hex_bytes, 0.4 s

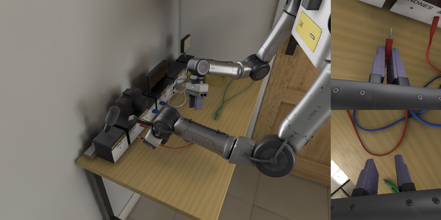R 121 622 810, -6 91 -41, -52 32 79, 30. L -80 644 620, -44 84 32, 40 -14 91, 8. Base. Camera 1493, -1 62 78, 100 2 0

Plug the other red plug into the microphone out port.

63A76D8086C16AE4CBAD68FD5819508E679595EFF9800800800
